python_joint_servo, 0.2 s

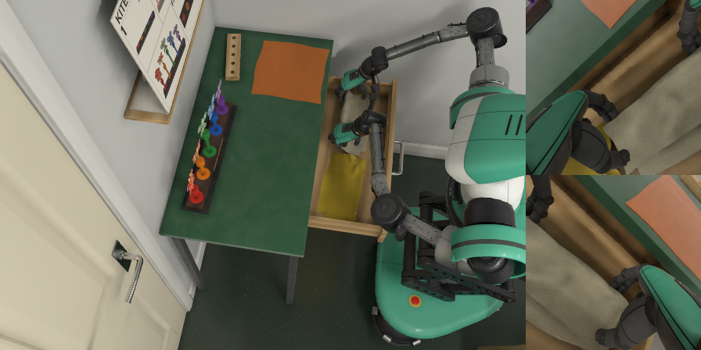R joints 52 97 -67 107 83 -36 9, 431 -467 693, -21 -2 -98, 97 10 -21, 62, tips 15 8 125, 23 86 125, 7 85 125, -10 40 65, -22 39 59. L joints 75 -23 -86 60 33 -81 79, 437 -276 695, -20 -3 -98, -97 12 19, 51, tips 15 -14 125, 24 -79 125, 7 -80 125, -10 -40 63, -21 -39 59. Torso joints 147. Base. Camera 542 682 2293, 9 -44 -89, -99 -17 -2
right.servo_j([0.909, 1.698, -1.161, 1.859, 1.448, -0.625, 0.149])
right.gripper.move(0.062)
right.move_thumb(0.015, 0.008, 0.125)
right.move_index(0.023, 0.086, 0.125)
right.move_middle(0.007, 0.085, 0.125)
right.move_ring(-0.010, 0.040, 0.065)
right.move_little(-0.022, 0.039, 0.059)
left.servo_j([1.304, -0.408, -1.507, 1.040, 0.585, -1.410, 1.378])
left.gripper.move(0.051)
left.move_thumb(0.015, -0.014, 0.125)
left.move_index(0.024, -0.079, 0.125)
left.move_middle(0.007, -0.080, 0.125)
left.move_ring(-0.010, -0.040, 0.063)
left.move_little(-0.021, -0.039, 0.059)
torso.move(0.147)
base.move(0.000, 0.000, 0.000)

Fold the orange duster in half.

right.gripper.move(0.063)
right.move_middle(0.006, 0.086, 0.126)
right.move_ring(-0.010, 0.041, 0.066)
right.move_little(-0.021, 0.040, 0.059)
left.move_thumb(0.015, -0.013, 0.125)
left.move_index(0.024, -0.080, 0.125)
left.move_ring(-0.010, -0.040, 0.065)
left.move_little(-0.021, -0.040, 0.060)
